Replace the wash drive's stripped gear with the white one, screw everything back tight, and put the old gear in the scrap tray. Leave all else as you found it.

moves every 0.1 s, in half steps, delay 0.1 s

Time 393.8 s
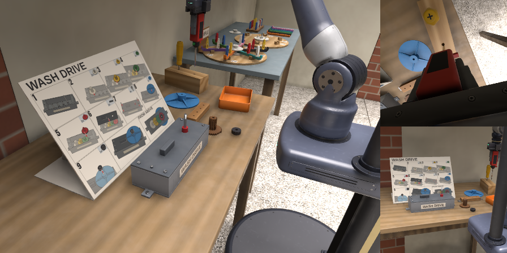C531 R508562540498600502555500583042e568495479

R502496498
hold
hold
R502496496
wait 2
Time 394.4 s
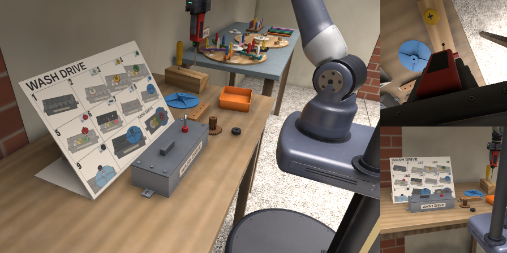C531 R508562540498600502555500583042e569495479

hold
R502516496
R500536494
R500540496
R502534498
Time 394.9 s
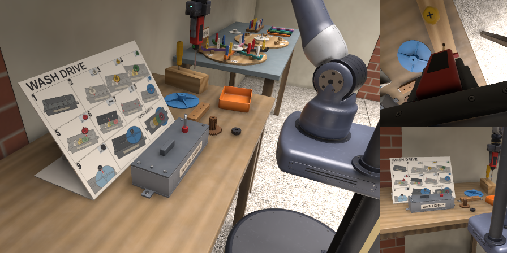C531 R508567539498600501555500583042e568495479

R502536498
R502544498
R502550498
R502552498
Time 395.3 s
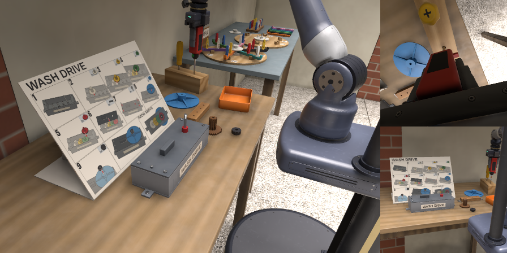C531 R508577539498600502555500583042e567497481

R502542498
R502526498
R502514498
hold
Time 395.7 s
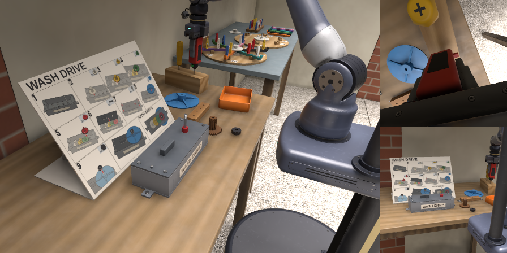C531 R508585539498600502555499583042e565498482

hold
R502502498498500502524
hold
R502500500500500500500
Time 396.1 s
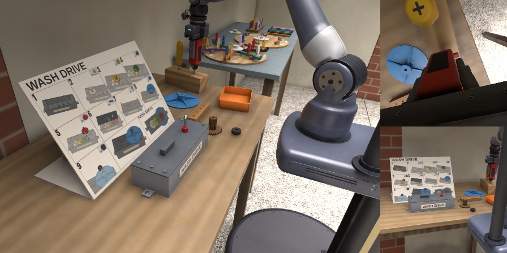C531 R508586539498600501555500583052e566498482

hold
hold
hold
R502488498
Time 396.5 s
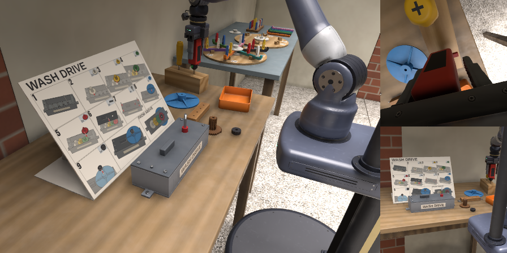C531 R508586539498600501555500583066e565499482

R502468498
R500446500
R502430500
R500422496
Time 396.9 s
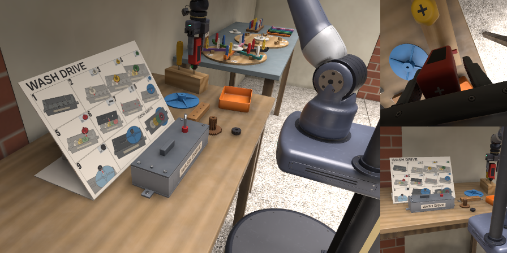C531 R508578539498600501555500583066e567496480

R500426492
R495438484500498500500
R491456472500496500500
R484476453500494500500
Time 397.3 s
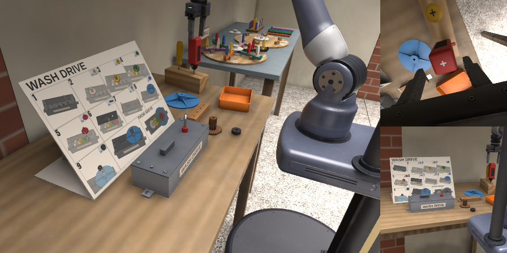C531 R507563537498600501555500584066e569493477

R479496439498492498500
R474518427498490498500
R470536416500488498500
R470554416500488500500
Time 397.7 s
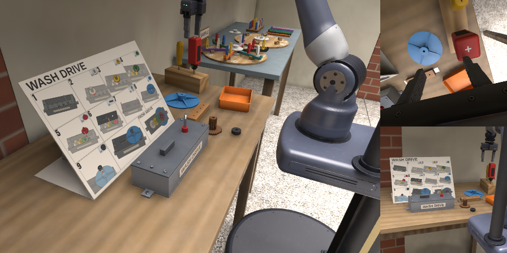C531 R502564523499600501549500587066e567490470

R476570429498490500500
R483586449498492500500
R488602465
R493608480500498500500
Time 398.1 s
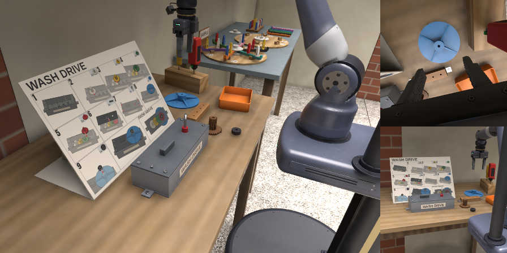C531 R497581509500600500543500590066e562492467

R499604490
R502590496
R502574500
R502556500
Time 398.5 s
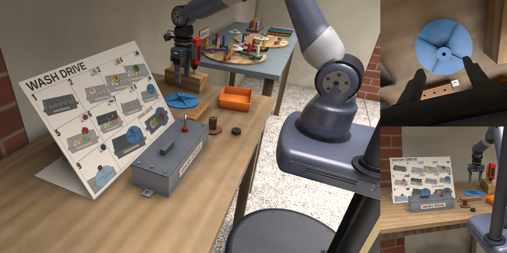C531 R496603507500600500542500591066e556499471

R502538500
R502522500
hold
hold
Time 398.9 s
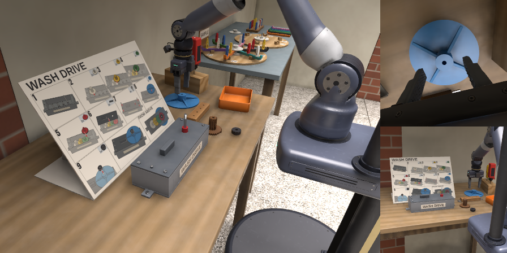C531 R496611507500600500542500591066e554501472

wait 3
R502498500
hold
hold
R502512502500498500490
R502524502
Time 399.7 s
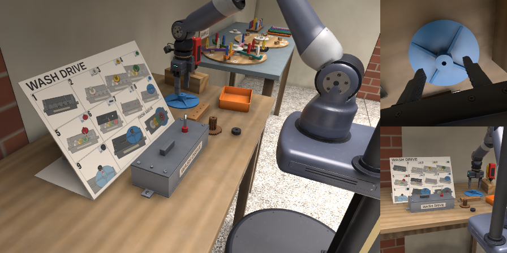C531 R496612507500600500542500591061e553502472

R502530502
R502530500
R502526498
R502516498
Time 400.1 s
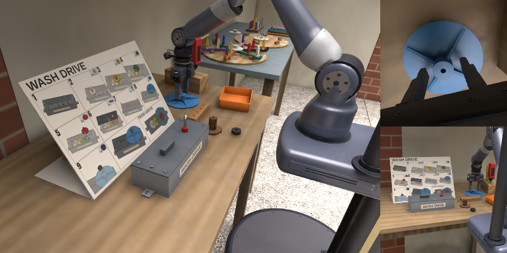C531 R496619507500600500541500591056e551505474

R502508500
hold
R502498500
hold
R502498498500500500460
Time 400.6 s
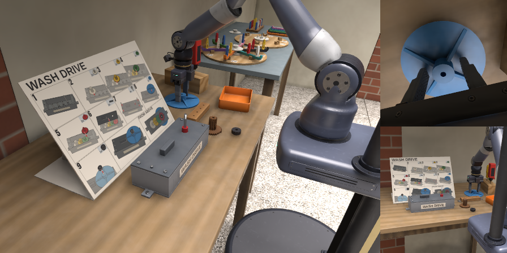C531 R496620507500600500541500591056e550505474

R502498500500500500460
R502498500500500500460
R502498500500500500460
R502498498500500500464
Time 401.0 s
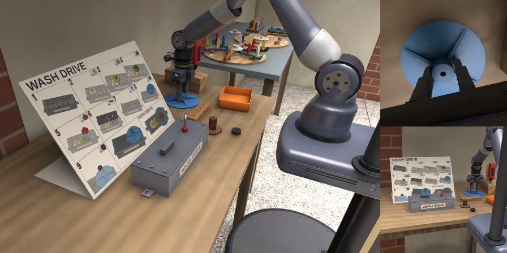C531 R496620507500600500541500591034e550505474

hold
R502496500
R502482500
R502464498
R505448490500502502500
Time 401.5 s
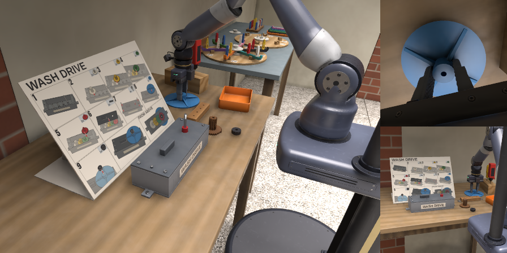C531 R496618507500600500541500591033e551505474

R509436478500506500500
R516430457500512500500
R521432433500516500500
R527440411500522500500
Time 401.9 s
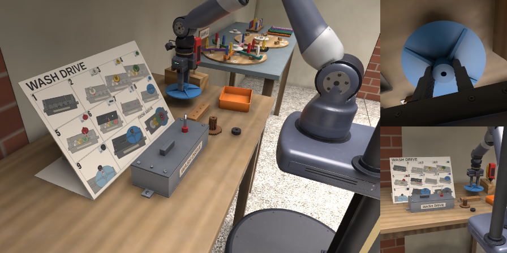C531 R499604500500600500547500588033e560493465

R531448397498526500500
R530456391498528500500
R524460387498530500500
R518460385500530500500
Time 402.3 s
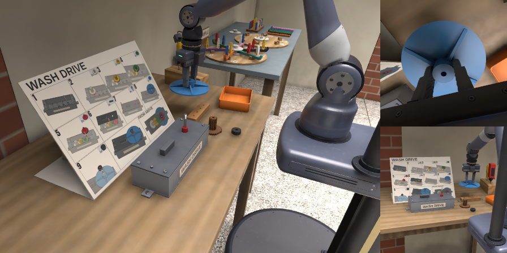C531 R505593478500600500564500577033e570484452

R512460384500530500500
R502462384498530500500
R496462384498530500500
R490462387498528500500
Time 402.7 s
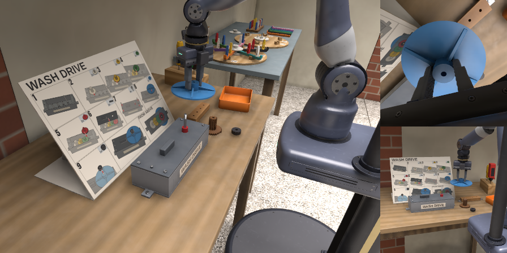C531 R506585452500600501580500560033e577479441

R485464395498528500500
R485474407498524500500
R484486421498520500500
R487504441498516500500
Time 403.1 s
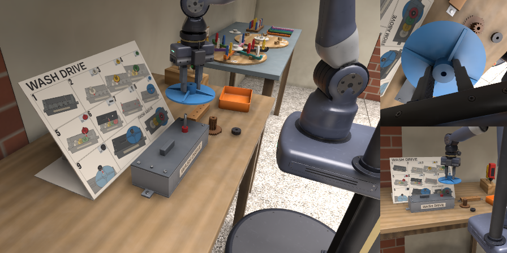C531 R503578430500600500590500544033e577479435

R492518458500512500500
R495524476
R499524490
R500514498
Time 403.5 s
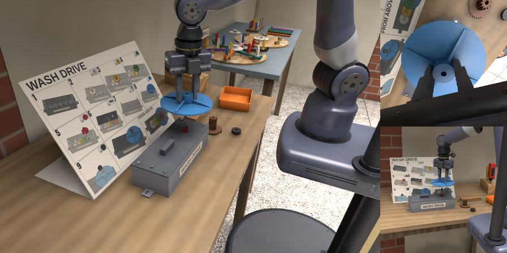C531 R502582422500600501593500537033e574481433

hold
hold
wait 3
R502498504
hold
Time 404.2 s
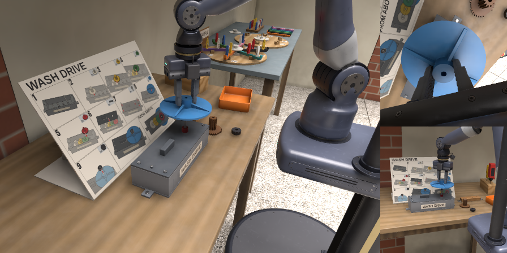C531 R501584422500600500593500538033e573481432

hold
hold
R500506500
R500512500
R502516500
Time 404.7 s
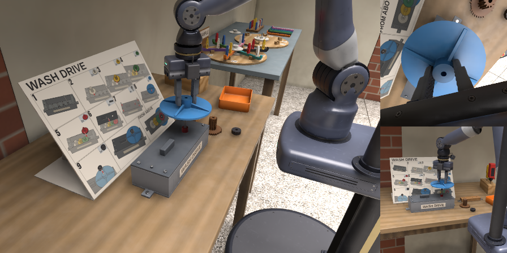C531 R501585422500600500593500538033e572482432

R504514500
R502514500
R500512502
R502510502
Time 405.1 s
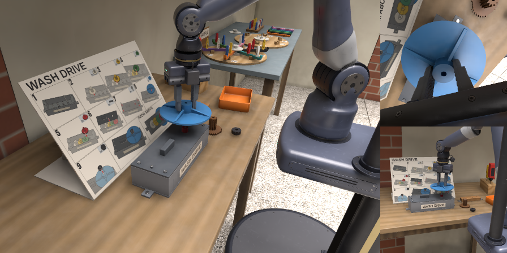C531 R501589422500600500593500538033e570482432

R502508502
R502506500
hold
hold
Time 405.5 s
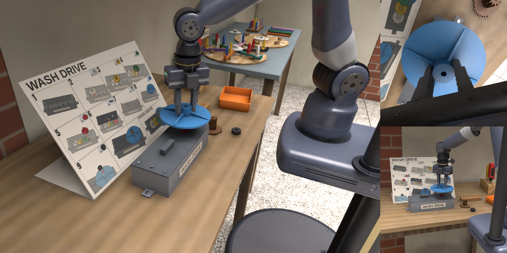C531 R501591422500600500593500537033e570483432

hold
R502510502
R502522502
R502530502
R502530502
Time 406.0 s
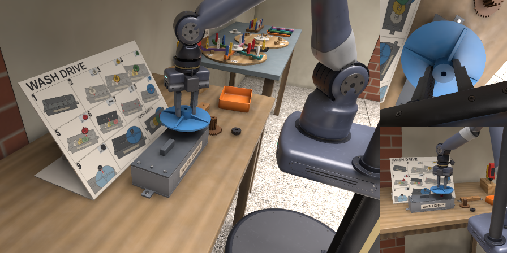C531 R501594422500600500593500537033e567484432

R502526500
R502522500
R502512502
R502502502
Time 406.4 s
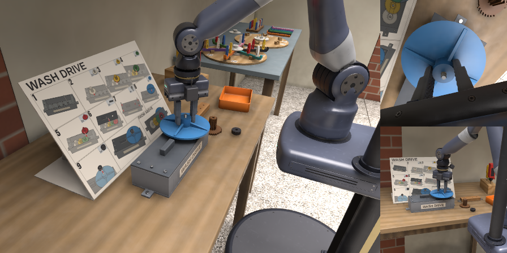C531 R501600422500600500593500537033e564485431

hold
hold
R502500500500502500517
hold
hold
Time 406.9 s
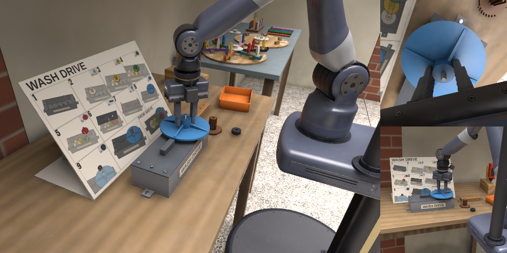C531 R501600422500600500593500537033e564485431

hold
hold
hold
hold
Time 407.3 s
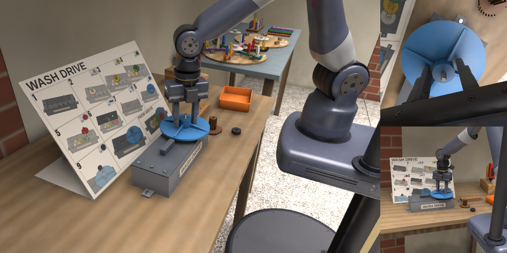C531 R501600422500600500593500537050e564486431

hold
R502488502
R502470502
R504452504500498500500
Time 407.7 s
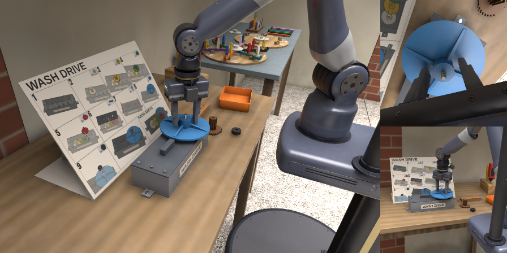C531 R501597422500600500593500537050e566485431

R512442509500494500500
R521446513500488500500
R533462520500484500500
R545486526500478500500
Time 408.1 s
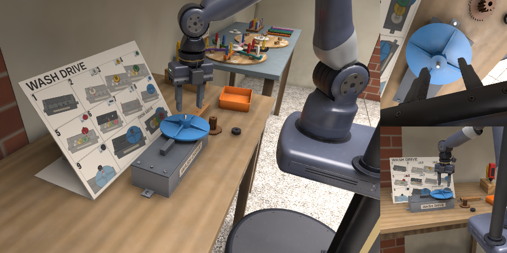C531 R506586425500600500590500544050e575480433

R556508535500472500500
R564526541500468500500
R570542542500466500500
R570552542500464500500
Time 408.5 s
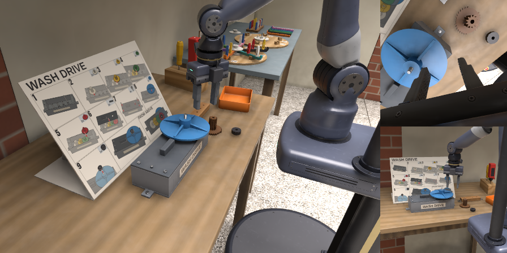C531 R519592433499600500577500564050e583478436

R570556544500464500500
R570558544500464498500
R568558542500466498500
R560552537500470500500
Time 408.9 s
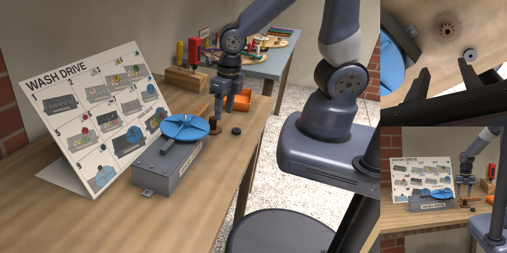C531 R534605442500600500557500582050e583477439

R554544531500474500500
R541534524502478500500
R529524518502484500500
R517514511500492500500
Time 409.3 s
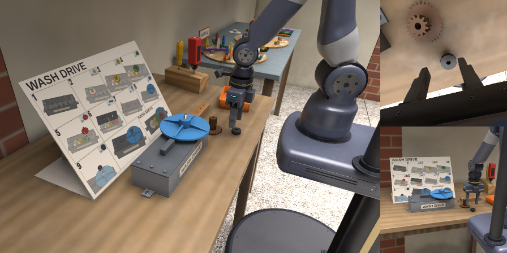C531 R543613448500600500542500591050e580478442

hold
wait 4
R500500500
hold
hold
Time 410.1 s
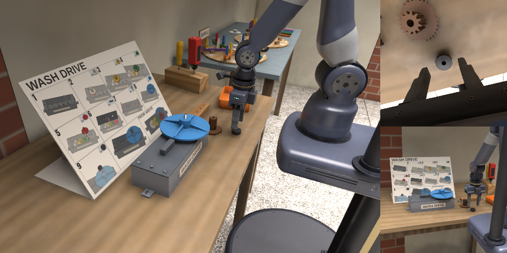C531 R544614448500600500541500591050e580479442

R502520500500500500496
R502538500
R502540500
R502530500
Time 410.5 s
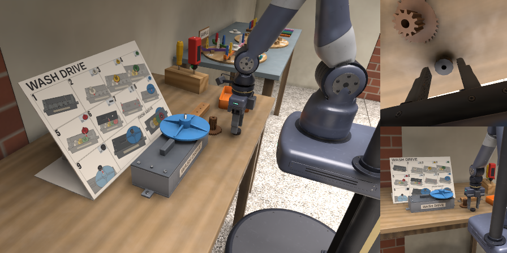C531 R544620448500600500541500591046e572482444

R502514500
hold
hold
R500500500500500500460
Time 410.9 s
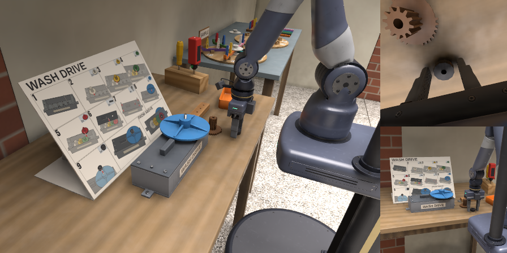C531 R544622448500600500541500591046e570483444

R500500500500500500460
R502500502500500500460
hold
hold
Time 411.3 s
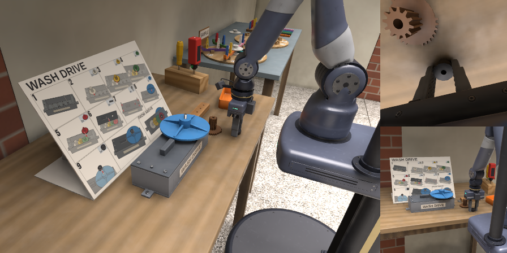C531 R544622448500600500541500591029e570483444

hold
R500488500500498500500
R498468500500496500500
R490448495500486500500
R481434487500466500500
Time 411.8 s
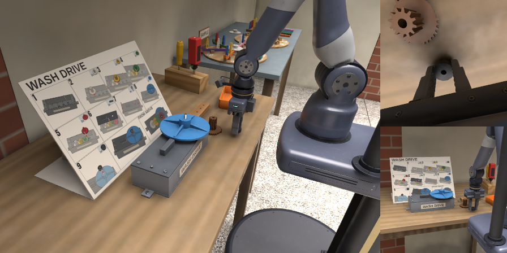C531 R543617448500600500539500592029e577480443

R469430480500446500500
R461438476500436500500
R457446474500428500500
R457456474500426500500
